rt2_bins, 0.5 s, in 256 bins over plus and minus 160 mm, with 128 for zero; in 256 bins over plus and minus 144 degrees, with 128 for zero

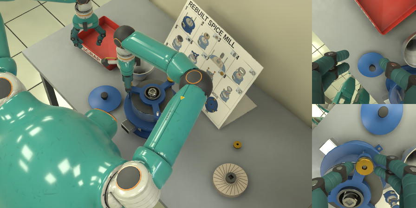R 397 99 173, -1 0 -100, 75 66 -1, 33, tips 0 -25 146, 12 25 147, -12 25 147. L 441 318 203, 0 1 -100, 66 -75 -1, 48, tips 0 33 146, 12 -32 146, -12 -32 146. Base. Camera -293 -529 1382, 46 34 -82, 60 -80 1

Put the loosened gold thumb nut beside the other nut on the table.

0 128 129 128 128 128 76 190 128 128 128 128 128 128 128 128 128 128 128 128 128 128 128 156 128 128 128 128 128 128 128 128 128 128 128 128
